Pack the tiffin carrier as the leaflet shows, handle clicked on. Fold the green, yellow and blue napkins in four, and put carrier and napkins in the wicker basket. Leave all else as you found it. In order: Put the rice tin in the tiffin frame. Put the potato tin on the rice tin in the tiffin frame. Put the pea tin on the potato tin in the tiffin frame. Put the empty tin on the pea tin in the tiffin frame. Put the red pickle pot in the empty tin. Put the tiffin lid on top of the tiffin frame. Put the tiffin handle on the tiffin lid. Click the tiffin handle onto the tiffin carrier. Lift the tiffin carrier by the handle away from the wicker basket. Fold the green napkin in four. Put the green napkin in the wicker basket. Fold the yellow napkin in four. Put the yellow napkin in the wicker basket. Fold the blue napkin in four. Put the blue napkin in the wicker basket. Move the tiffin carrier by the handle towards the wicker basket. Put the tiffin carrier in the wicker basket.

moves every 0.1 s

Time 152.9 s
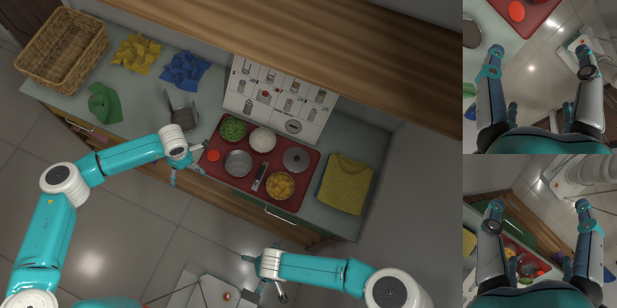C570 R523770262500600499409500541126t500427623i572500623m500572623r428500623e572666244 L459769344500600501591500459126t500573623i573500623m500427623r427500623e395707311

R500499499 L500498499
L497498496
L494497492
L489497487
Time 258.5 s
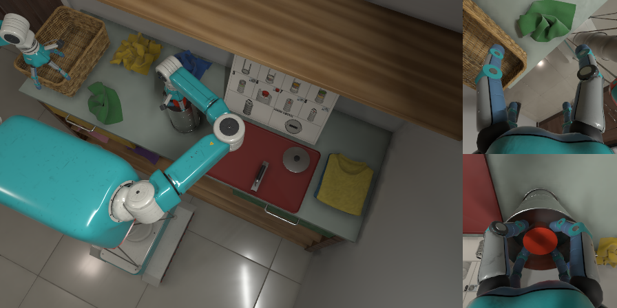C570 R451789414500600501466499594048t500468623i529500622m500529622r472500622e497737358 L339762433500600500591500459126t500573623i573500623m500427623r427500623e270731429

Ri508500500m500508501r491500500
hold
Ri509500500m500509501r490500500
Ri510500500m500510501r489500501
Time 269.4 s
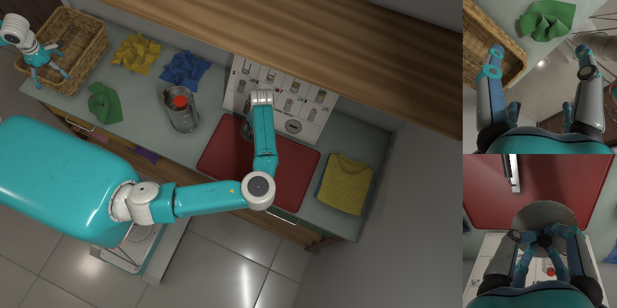C570 R521786384501600500465500594011t500491621i519500621m500516620r493500621e517731311 L339762433500600500591500459126t500573623i573500623m500427623r427500623e270731429

R466479512t499506497m498489494r510500494
R466479512t499506497m498490494e498493513
R466479512t499506497m498489494e497492516
R466480512500501501500t499506497m497489494
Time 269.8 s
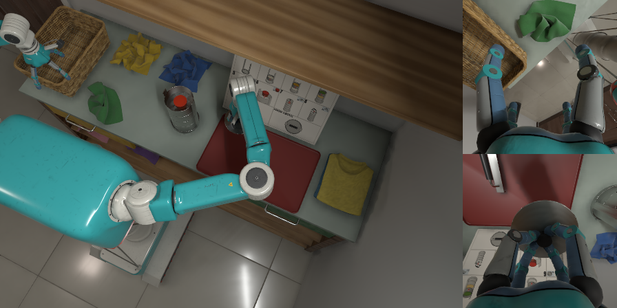C570 R506778390500600500465500594011t500491621i519500621m500516620r493500621e516728317 L339762433500600500591500459126t500573623i573500623m500427623r427500623e269730429

R466483512t499506497m497489494
R465484513t499506497m497489494
R464488513t499506497m497489494
R464491514t499506497m497489494
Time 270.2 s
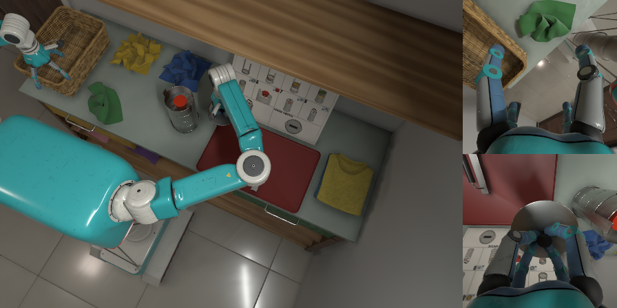C570 R491772396500600500466500594011t500491621i519500621m500516620r493500621e514728326 L339762433500600500591500459126t500573623i573500623m500427623r427500623e269731429

R464494514t499506497m497489494
R463497515t499506497m497489494
R463499515t499506497m497489494
R463500516t499506497m497489494e487500527
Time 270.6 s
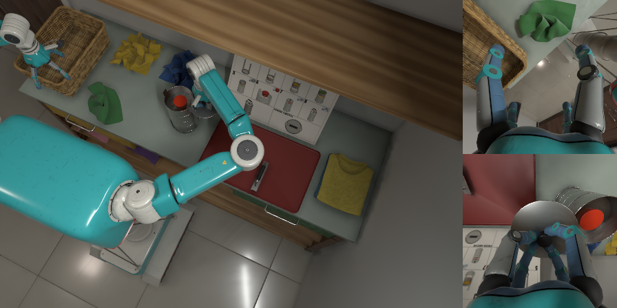C570 R475772403500600499466501594011t500491621i519500621m500516620r493500621e510729338 L339762433500600500591500459126t500573623i573500623m500427623r427500623e269731429

R463500516t499506497m497489494e485500528
R463500515t499506497m497489494e484501527
R466501514501500500500t499506497m497489494e483501526
R470500512t499506497m497489494
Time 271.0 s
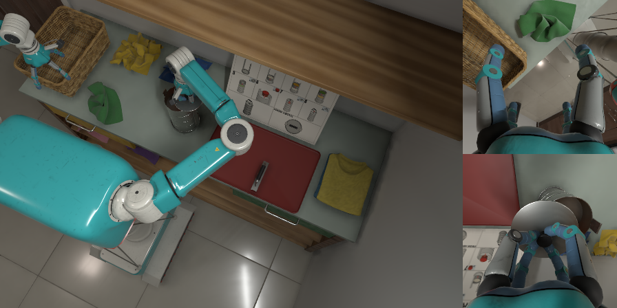C570 R460772410500600500466500594011t500491621i519500621m500516620r493500621e503729350 L339762433500600500591500459126t500573623i573500623m500427623r427500623e269731429

R476500509t499506497m497489494
R481499508t499506496m497489493
R485499506t499506496i490500496m497489493
R489499504t499506496m497489493
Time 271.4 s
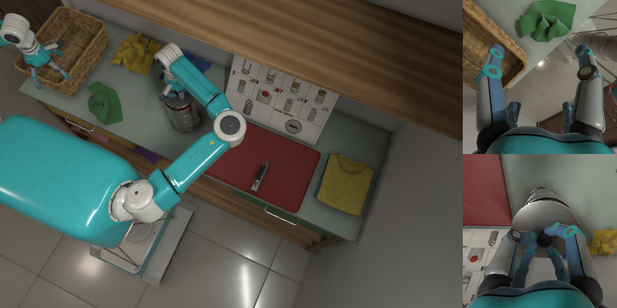C570 R453773413500600500466500594011t500491621i519500621m500516620r493500621e498729357 L339762433500600500591500459126t500573623i573500623m500427623r427500623e269731429

R494499501t499506497m497489494r509500495
Rt499506497m497489494
Rt499506497m497489494
Rt499506497m497489494r510500495
Rt499506497m496489494
R500500499t499506496m496489494r509500495
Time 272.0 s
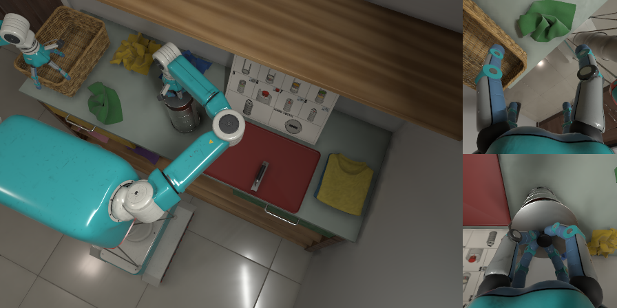C570 R452773414500600500466500594011t500491621i519500621m500516620r493500621e497729358 L339762433500600500591500459126t500573623i573500623m500427623r427500623e269731429

R500502499500499500500t499507496m496489494r508500496
R500504499t499507496m496489494
R500506498t499506497m496489494
R500507498t499506497m496489494r507500496
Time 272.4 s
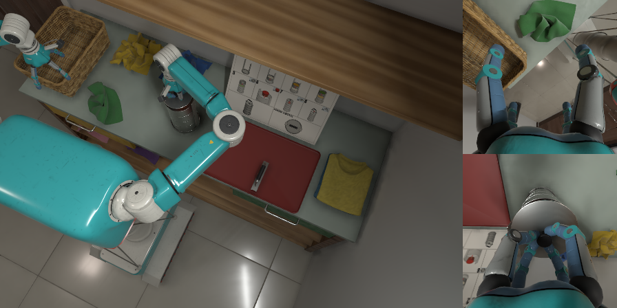C570 R452775413500600500465500594011t500491621i519500621m500516620r494500621e497730358 L339762433500600500591500459126t500573623i573500623m500427623r427500623e269731429

R500507499t499506496m496489494
R500507500t499507496m496489494
R500506499t499507496m496489494r508500496
R500505499t499506497m496489494
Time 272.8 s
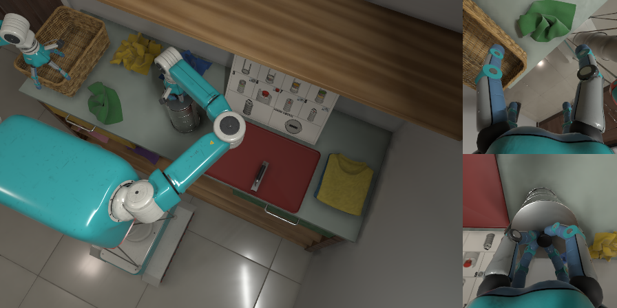C570 R452779414500600500465500594011t500491621i519500621m500516620r493500621e498732358 L339762433500600500591500459126t500573623i573500623m500427623r427500623e269731429

R500505499t499506497m496489494
R499503499t499507496m496489494
R499501499t499507496m496489494
R500500499t499507496m496489494r507499496
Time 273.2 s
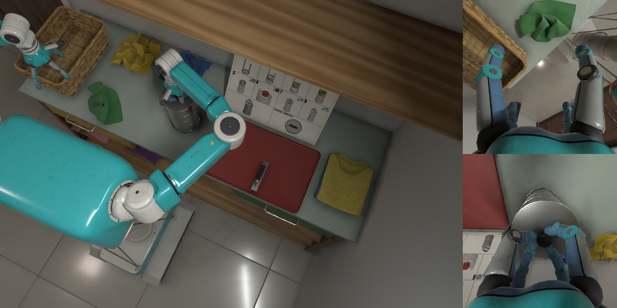C570 R452781413500600500465500594011t500491621i519500621m500516620r493500621e498734358 L339762433500600500591500459126t500573623i573500623m500427623r427500623e269731429

Rt499507496m496489494
Rt499507496m496489494r508499495
Rt499506496m496489494r509499495
Rt499505497i493500497m497491495r507500496
Rt500502499i497500499m499497499r502500499
Rt500499500i501500500m500501500r499500500
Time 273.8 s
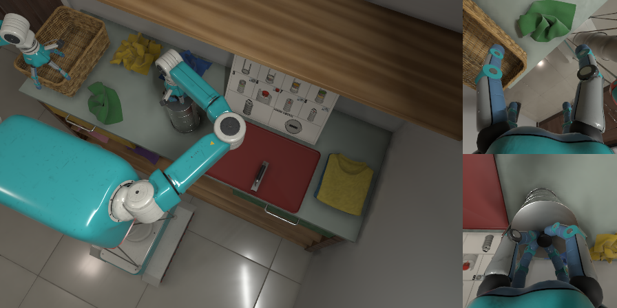C570 R452781413500600500465500594011t500491621i519500621m500516620r493500621e498734357 L339762433500600500591500459126t500573623i573500623m500427623r427500623e269731429

Rt500498500i502500500m500502500r498500500
Rt500496500i503500500m500503500r497500500
Rt500496500i504500500m500504500r496500500
Rt500484501i514500501m500515501r481500501
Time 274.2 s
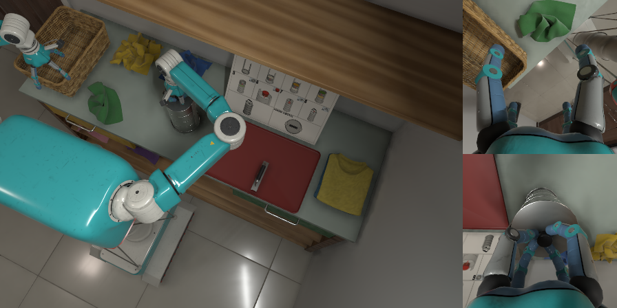C570 R452781413500600500465500594018t500487621i522500621m500520621r490500621e498734357 L339762433500600500591500459126t500573623i573500623m500427623r427500623e269731429

Rt500485502m500518502r482500502
Ri508500501m500513502
Rt500494501i501500501m500504502r492500501
Ri497500501m500497501
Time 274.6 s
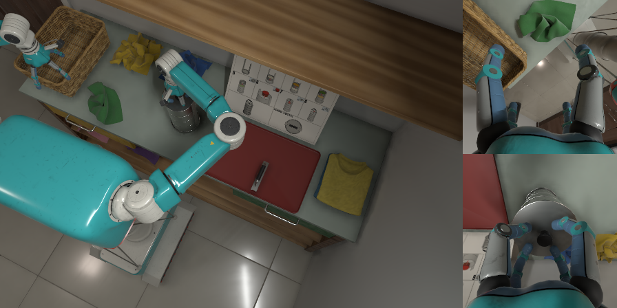C570 R452781413500600500465500594047t500473623i533500623m500534623r474500623e498734357 L339762433500600500591500459126t500573623i573500623m500427623r427500623e269731429

Rt500497500i496500500m500494500
Ri496500500m500495500r499500500
Rt500499500i496500500
Rt500501500
Rt500501500
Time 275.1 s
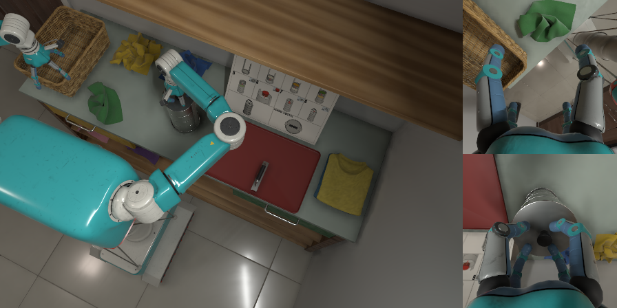C570 R452781413500600500465500594044t500471623i528500623m500529623r472500623e498734357 L339762433500600500591500459126t500573623i573500623m500427623r427500623e269731429

R500494500
R500488499
R499480499i501500500
R501477497
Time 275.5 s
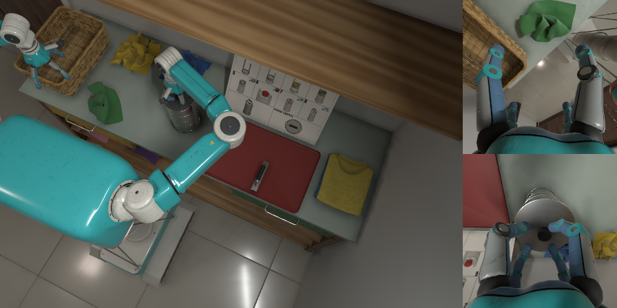C570 R452776413500600500465500594043t500471623i527500623m500529623r472500623e498731358 L339762433500600500591500459126t500573623i573500623m500427623r427500623e269731429

R508480491500498500500
R516485484500495500500
R522492478500492500500
R526496475500491500500
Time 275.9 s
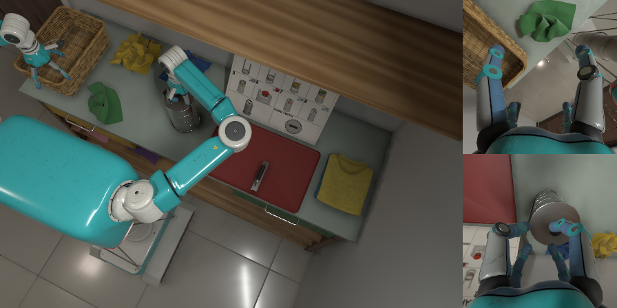C570 R458770407500600500459500591043t500471623i528500623m500529623r472500623e502729351 L339762433500600500591500459126t500573623i573500623m500427623r427500623e269731429

R527499473500491500500
R527499473499491500500e519495466
R528499473499490500500e517494465
R526498475500491500500e513497469
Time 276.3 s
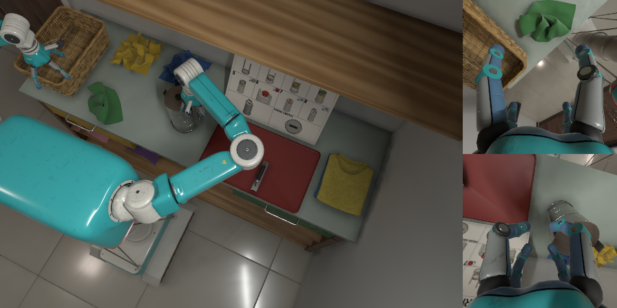C570 R470770396500600500446500584043t500471623i529500623m500529623r472500623e510727336 L339762433500600500591500459126t500573623i573500623m500427623r427500623e269731429

R515498484500495500500
R505499494
hold
hold
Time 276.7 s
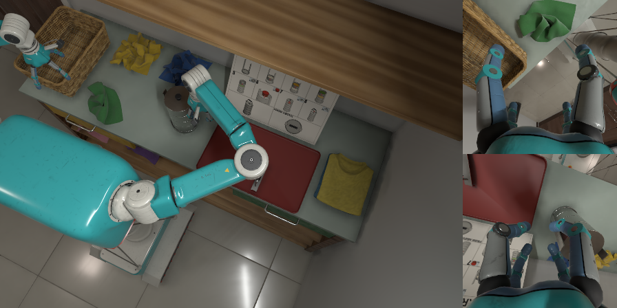C570 R474770392500600500442500582043t500471623i529500623m500529623r472500623e513727331 L339762433500600500591500459126t500573623i573500623m500427623r427500623e269731429

R510503491500493499500t500496500i504500500m500504500r495500500
R520507483500485499500t500492500i508500500m500508500r492500500
R524510480500483500500
R524510480500483500500
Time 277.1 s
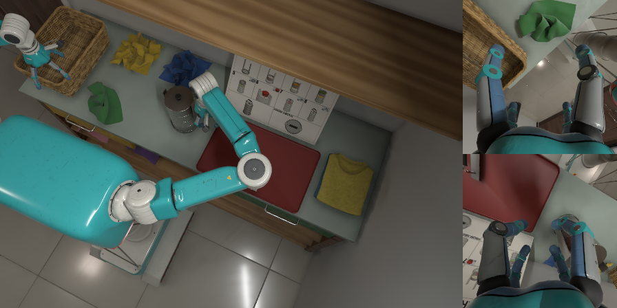C570 R481773386500600500429500571055t500465623i534500623m500534623r466500623e515728323 L339762433500600500591500459126t500573623i573500623m500427623r427500623e269731429

R524509481500483500500
R524509481500483500500
R524510480500483500500
R524510480499483500500
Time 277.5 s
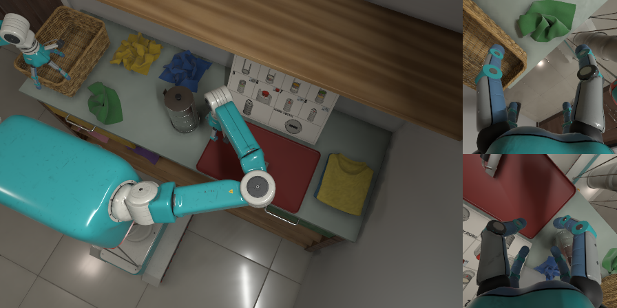C570 R492778378500600501414500550059t500464623i536500623m500536623r464500623e517727310 L339762433500600500591500459126t500573623i573500623m500427623r427500623e269731429

R524509481499483499500
R524509481500483499500
R524509480500483500500
R525509480500483500500
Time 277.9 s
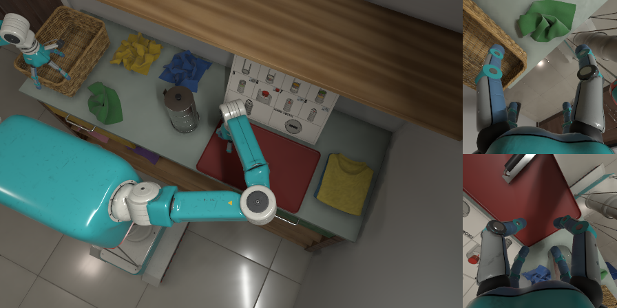C570 R502783370500600500404500527059t500464623i536500623m500536623r464500623e516726299 L339762433500600500591500459126t500573623i573500623m500427623r427500623e269731429

R524509481500482500500
R524510481500482500500
R524510480500483500500
R524509480500483499500
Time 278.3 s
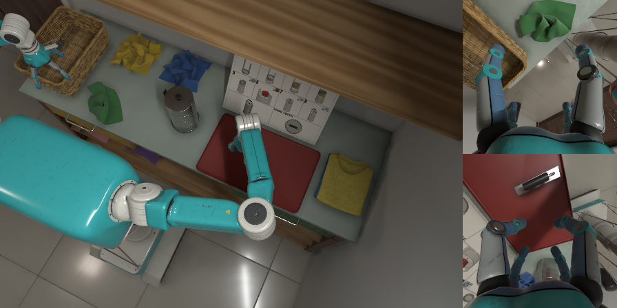C570 R513788362500600500400500501059t500464623i536500623m500536623r464500623e514723290 L339762433500600500591500459126t500573623i573500623m500427623r427500623e269731429

R524509481500483499500
R524510481500483500500
R522512481500483500500
R520515484500484500500
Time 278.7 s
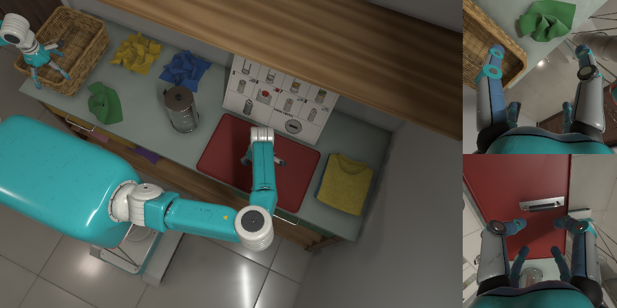C570 R523793353500600501403500476059t500464623i536500623m500536623r464500623e512720284 L339762433500600500591500459126t500573623i573500623m500427623r427500623e269731429

R513519489500490500500
R507522494500496499500
R503522497
R500520499500500500500
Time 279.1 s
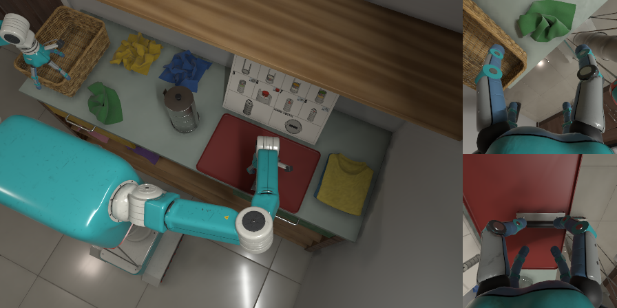C570 R527802350500600501406501466059t500464623i536500623m500536623r464500623e513722284 L339762433500600500591500459126t500573623i573500623m500427623r427500623e269731429

R499516499
R499511500
R500505500
hold
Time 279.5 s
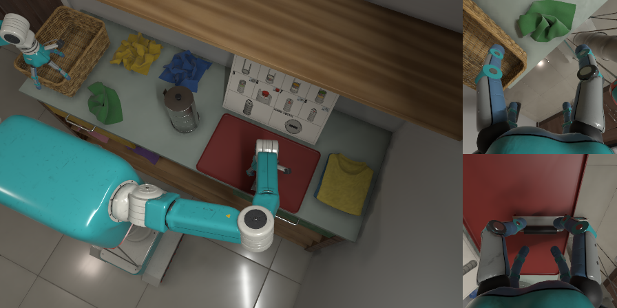C570 R527808350500600500406500467059t500464623i536500623m500536623r464500623e514725285 L339762433500600500591500459126t500573623i573500623m500427623r427500623e269731429

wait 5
R500498500
hold
hold
hold
R499502500t500505500i495500500m500495500r505500500
R499505500
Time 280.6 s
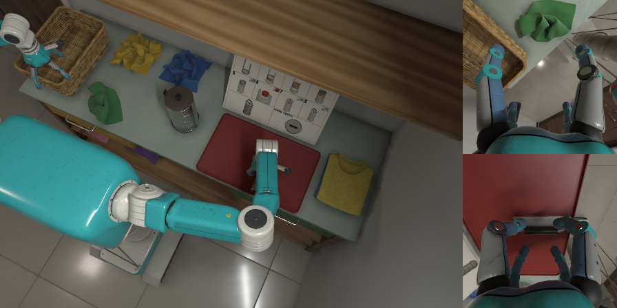C570 R527808351500600500406500467055t500466623i535500623m500535623r465500623e514725285 L339762433500600500591500459126t500573623i573500623m500427623r427500623e269731429

R499509499t500501500i498500500m500498500r502500500
R498511499t500505499i493500498m500493498r507500498
R498511500t500501500i499500500m500499500r501500500
R499509500t500505499i493500499m500493499r507500499
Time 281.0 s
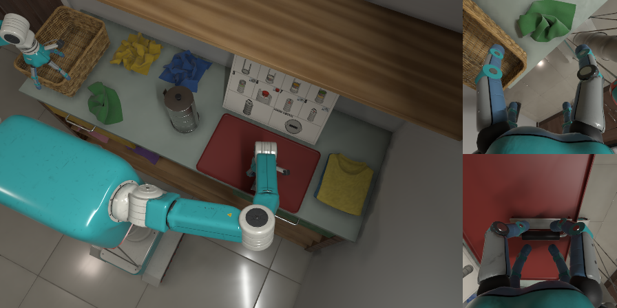C570 R526813351500600500406500467047t500469623i530500622m500530622r470500622e514728286 L339762433500600500591500459126t500573623i573500623m500427623r427500623e269731429

R499507499t500499501i501500501m500501501r498500501
R499505499
Rr497500501
hold
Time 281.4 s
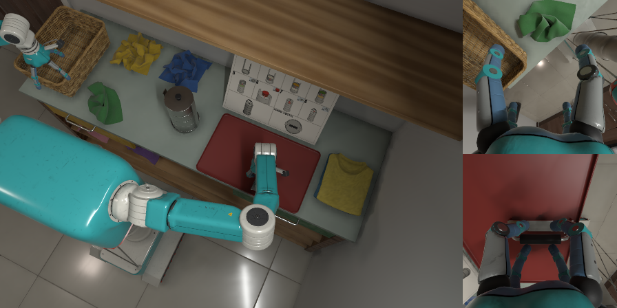C570 R526815351500600500406500467048t500469624i531500623m500531623r469500623e515729286 L339762433500600500591500459126t500573623i573500623m500427623r427500623e269731429

Ri501500500
hold
Rt500505500i496500500m500496500r505500500
Rt500506500i495500500m500495500
Rt500506500m500495500r506500500
Rt500506500i495500500m500495500r506500500
R500499500499500500500t500506500i495500500m500495500r506500500
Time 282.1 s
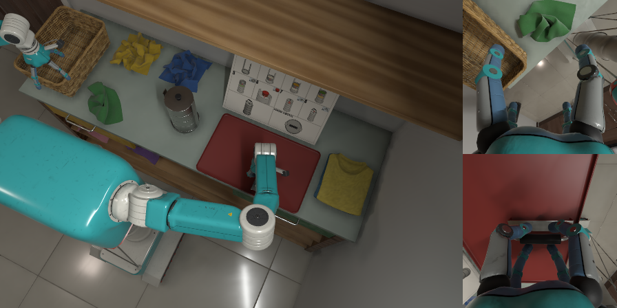C570 R526815351500600500406500467037t500475624i526500623m500526623r474500623e515729286 L339762433500600500591500459126t500573623i573500623m500427623r427500623e269731429

Rt500506500i495500500m500495500r506500500
Rt500506500i495500500m500495500r506500500
Rt500506500i495500500m500495500r506500500
Rt500506500i495500500m500495500r506500500
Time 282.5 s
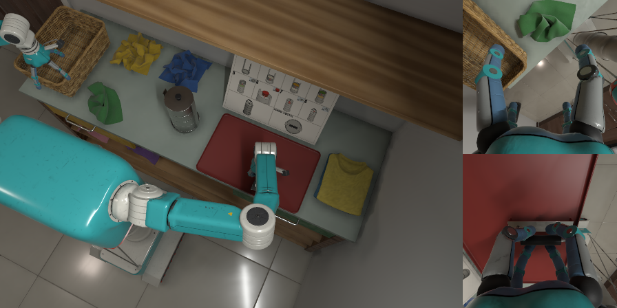C570 R526815351500600499406500467024t500482624i521500623m500520623r481500624e515730287 L339762433500600500591500459126t500573623i573500623m500427623r427500623e269731429

Rt500502500i495500500m500495500r504500500
Ri495500500m500494500r501500499
Rt500502499i499500500m500498500r503500499
Rt500511495i489500494m500489494r514500493
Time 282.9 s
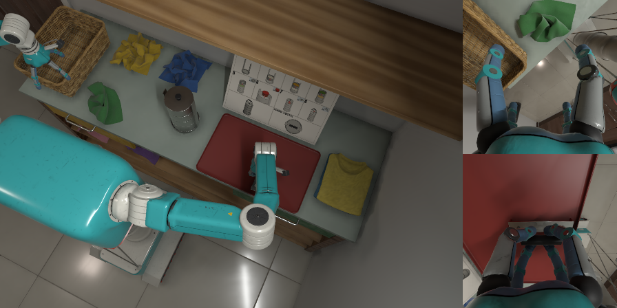C570 R526815351500600500406500467021t500483624i518500624m500517624r482500624e515730287 L339762433500600500591500459126t500573623i573500623m500427623r427500623e269731429

Rt500519490i479500487m500479487r525500486
Rt500522486i472500481m500472481r530500480
Rt500515491i480500487m500480486r521500486
Rt500512492i484500490m500483489
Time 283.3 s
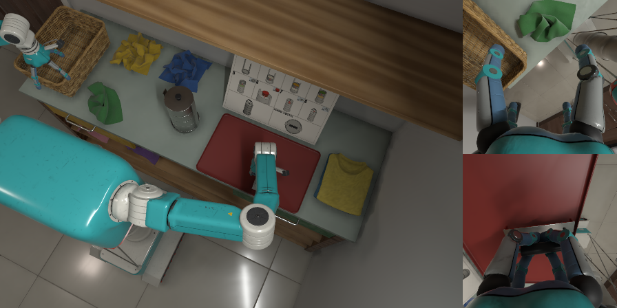C570 R526815351500600500406500467000t500494619i506500617m500507618r494500618e515730287 L339762433500600500591500459126t500573623i573500623m500427623r427500623e269731429

Rt500496504i507500506m500506505r494500505
Rt500498504i505500506m500504505r496500505
R499498499i503500504m500503504r498500504
R499493499t500503501i498500502m500498502r502500502
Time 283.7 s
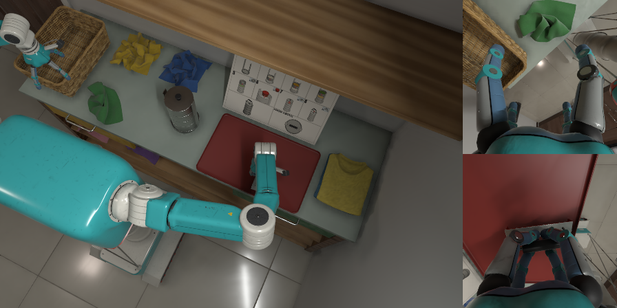C570 R526815351500600500406500467006t500491623i511500623m500511623r490500623e515729287 L339762433500600500591500459126t500573623i573500623m500427623r427500623e269731429

R500488499t500506499i495500500m500496500r505500500
R500481500t500501500i495500500r501500500
R499477500t500500499i494500499m500500499
R497474502500502500500t500508496i491500495m500490495r511500494
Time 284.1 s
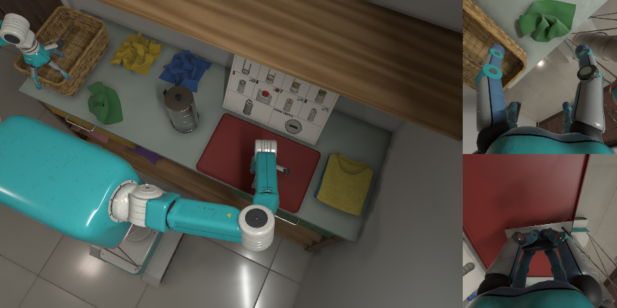C570 R526808351500600500406500467004t500492624i509500624m500510624r491500624e514726285 L339762433500600500591500459126t500573623i573500623m500427623r427500623e269731429

R494474504500505501500t500516491i481500487m500480488r521500487
R491478507500510501500t500522486i473500478m500472480r529500479
R489483510500513501500t500521485i473500478m500473479r528500478
R487486511500514501500i474500479m500474480r527500479
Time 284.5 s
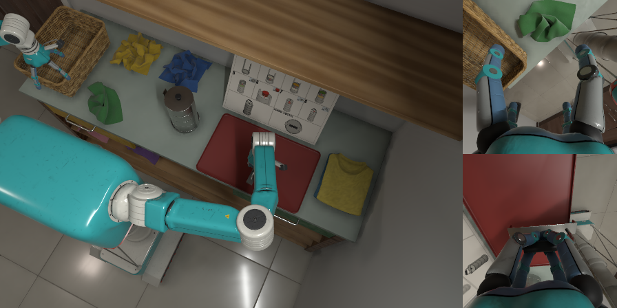C570 R522799354499600500402499479000t500494623i505500622m500506622r494500623e514724286 L339762433500600500591500459126t500573623i573500623m500427623r427500623e269731429

R486486511500515501500e501497507
R486486511500515501500t500520486
R487487511500515501500
R487488512500515501500r526500480
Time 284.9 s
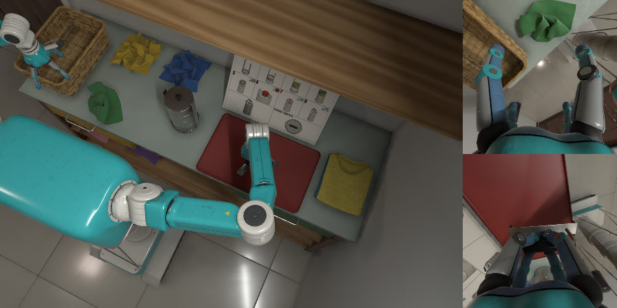C570 R517794359498600500400498502000t500495623i505500622m500506622r494500623e514723289 L339762433500600500591500459126t500573623i573500623m500427623r427500623e270731429

R486487512499514501500
R486486511499514501500
R487486511500515501500
R487487511500515501500
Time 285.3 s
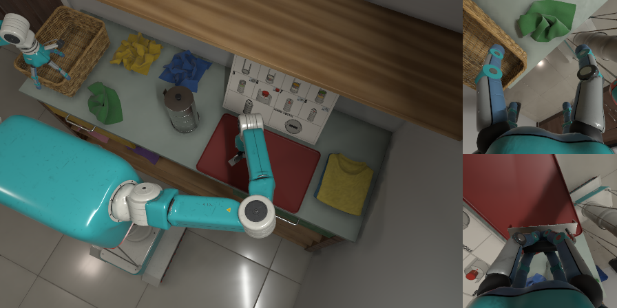C570 R511789364496600499403497524000t500495623i505500622m500506622r494500623e515724293 L339762433500600500591500459126t500573623i573500623m500427623r427500623e270731429

R486487511500514501500
R486487511500514501500
R486486511500515501500r526499480
R487486511500515501500r526499480
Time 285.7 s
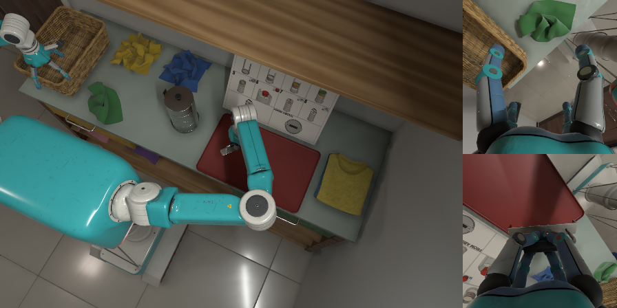C570 R505784369495600500411495545000t500495623i505500622m500506622r494500623e516725297 L339762433500600500591500459126t500573623i573500623m500427623r427500623e269731429

R487487511500515501500r526499480
R486487512500515501500r526499480
R486487511500514501500r526499480
R487486511500514501500r526499480
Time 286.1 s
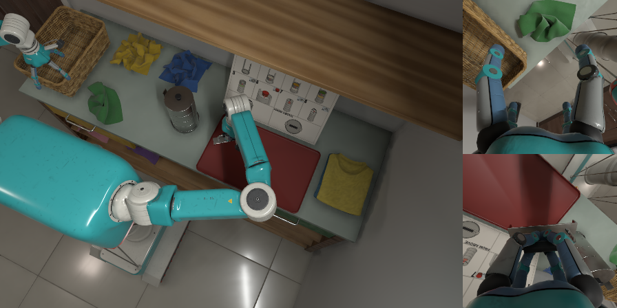C570 R500778375494600501423495563000t500495623i505500622m500506622r494500623e516725303 L339762433500600500591500459126t500573623i573500623m500427623r427500623e269731429

R487487511499515501500r526499480
R486487511500515501500r526499480
R486487511500514501500r526499480
R487486511500514501500r526499480
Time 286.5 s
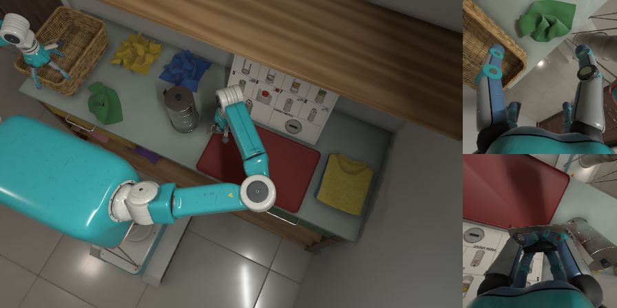C570 R494773380493600502438494579000t500495623i505500622m500506622r494500623e516726309 L339762433500600500591500459126t500573623i573500623m500427623r427500623e269731429

R487486511500515501500r526499480
R486487511500515502500r526499481
R485487511500514501500r526499481
R484488512500514501500t500520485r526499480
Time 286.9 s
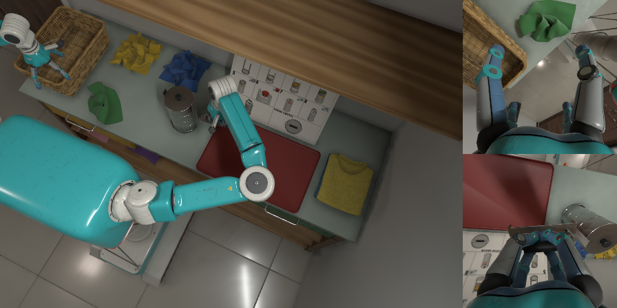C570 R488768385492600503457494590000t500495623i505500622m500506622r494500623e516725315 L339762433500600500591500459126t500573623i573500623m500427623r427500623e270731429

R483490514500514501500r526499480
R480492515500511501500r526499480e495497522
R478493516500507500500r526499481e494497524
R476495517500504500500r526499481e493500526
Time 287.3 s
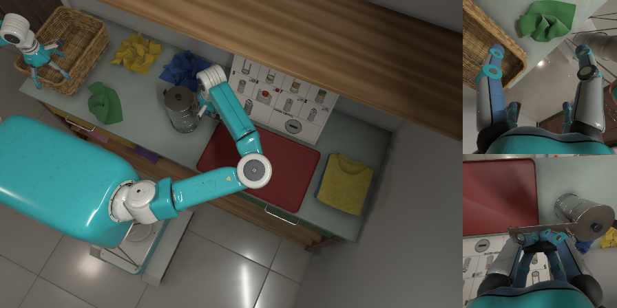C570 R480765392491600504473494596000t500495623i505500622m500506622r494500623e514724325 L339762433500600500591500459126t500573623i573500623m500427623r427500623e269730429

R474497518r526499481e492500526
R472498519r526499481e490500528
R470499520r526499481e488502530
R470500520r526499481
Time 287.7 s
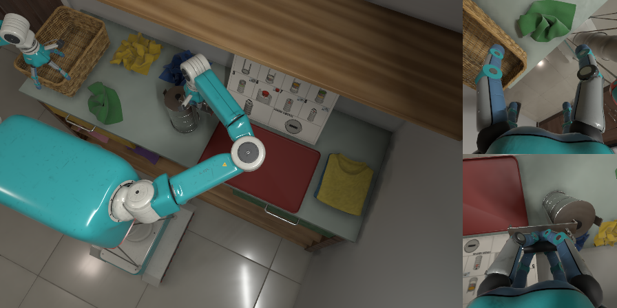C570 R468764400491600504474494596000t500495623i505500622m500506622r494500623e510724338 L339762433500600500591500459126t500573623i573500623m500427623r427500623e269731429

R471500519r526498481
R473500518r526498481
R476499516r526498481
R480499513t501520486r526498481
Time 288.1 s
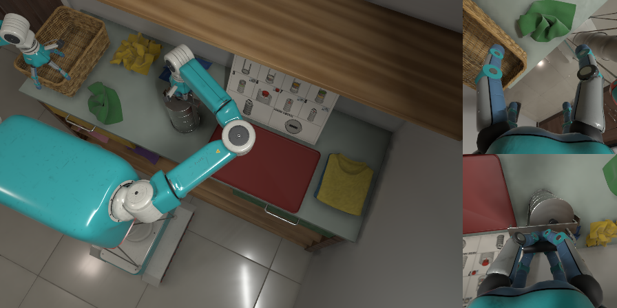C570 R456765409491600504474494596000t500495623i505500622m500506622r494500623e503725349 L339762433500600500591500459126t500573623i573500623m500427623r427500623e269731429

R484499510t501520486r526498481
R488499507r526498481
R492499504r526498481
R495499502r526498481
